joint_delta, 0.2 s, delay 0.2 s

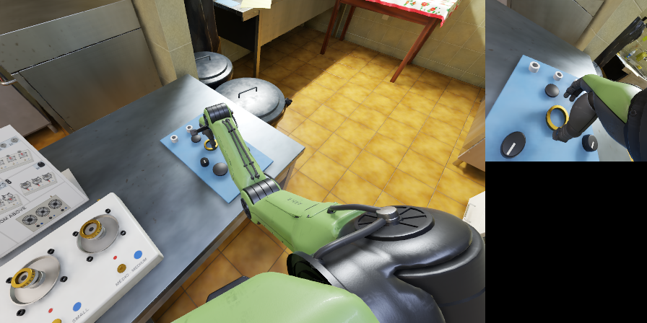R joints 35 0 70 -68 0, 673 -154 54, 0 0 -100, 100 0 0, 73, tips 15 3 124, 24 90 126, 6 91 125, -10 40 66. Torso joints 807. Base. Head -26 54. Camera 115 -32 672, 52 -25 -81, -44 -90 0

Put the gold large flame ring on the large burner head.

R494502459547500499t500500500i500500500m500500500r500500499 B500500500 E500500
